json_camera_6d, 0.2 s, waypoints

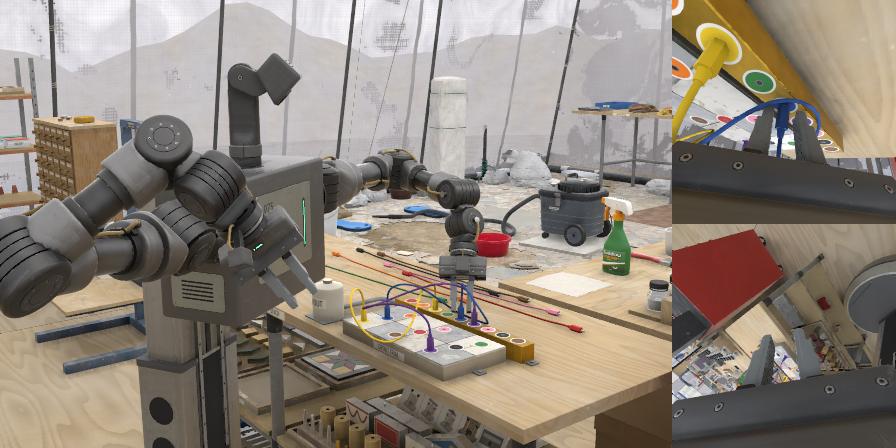R -52 98 1142, 55 72 42, -80 59 5, 24. L 296 197 1871, -9 94 -33, 98 3 -19, 24. Base. Camera 659, -2 -98 -21
{"right": {"position": [-0.052, 0.098, 1.142], "rotation": [0.218, 0.367, -0.904, -0.804, 0.593, 0.047], "gripper": 0.024}, "left": {"position": [0.296, 0.197, 1.871], "rotation": [0.173, 0.338, 0.925, 0.981, 0.026, -0.192], "gripper": 0.024}, "base": [0.000, 0.000, 0.000]}

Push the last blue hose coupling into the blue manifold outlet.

{"right": {"position": [-0.053, 0.098, 1.142], "rotation": [0.218, 0.367, -0.904, -0.804, 0.593, 0.047], "gripper": 0.024}, "left": {"position": [0.295, 0.198, 1.869], "rotation": [0.177, 0.342, 0.923, 0.981, 0.017, -0.195], "gripper": 0.023}, "base": [0.000, 0.000, -0.001]}
